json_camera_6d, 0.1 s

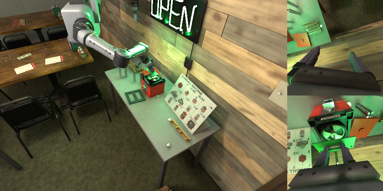R 70 -228 1481, 39 48 78, -49 -61 62, 39. L -88 -822 1767, 0 72 70, -5 -70 72, 94. Base. Camera 1854, 0 -72 -70
{"right": {"position": [0.070, -0.228, 1.481], "rotation": [-0.775, 0.632, 0.000, -0.494, -0.607, 0.623], "gripper": 0.039}, "left": {"position": [-0.088, -0.822, 1.767], "rotation": [-0.999, 0.033, -0.033, -0.047, -0.696, 0.716], "gripper": 0.094}, "base": [0.000, 0.000, 0.000]}

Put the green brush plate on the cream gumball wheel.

{"right": {"position": [0.070, -0.200, 1.507], "rotation": [-0.774, 0.633, 0.003, -0.494, -0.607, 0.623], "gripper": 0.029}, "left": {"position": [-0.088, -0.822, 1.767], "rotation": [-0.999, 0.033, -0.032, -0.046, -0.697, 0.716], "gripper": 0.094}, "base": [0.000, 0.000, 0.000]}
